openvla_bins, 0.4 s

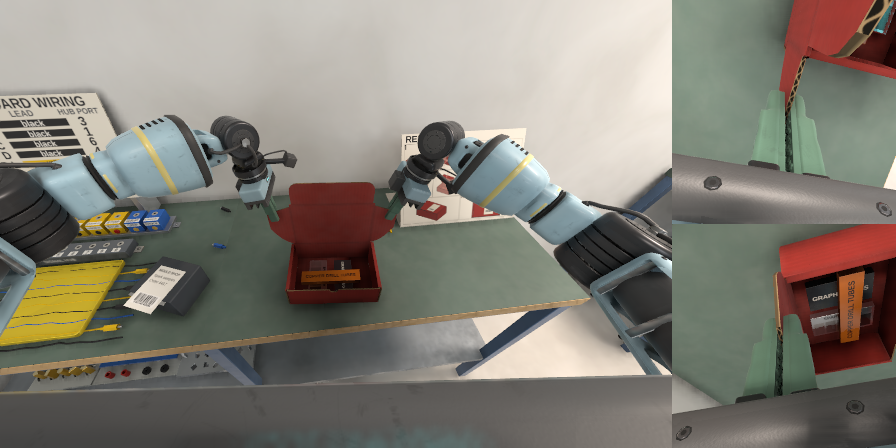R 137 -26 603, -33 66 67, 0 71 -70, 2. L -156 -22 597, 17 69 70, 4 71 -70, 2. Base. Head -1 45. Camera 588, 0 -71 -71

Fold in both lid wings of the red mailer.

126 134 122 128 165 166 1 130 134 122 129 91 91 0 128 128 128 128 128
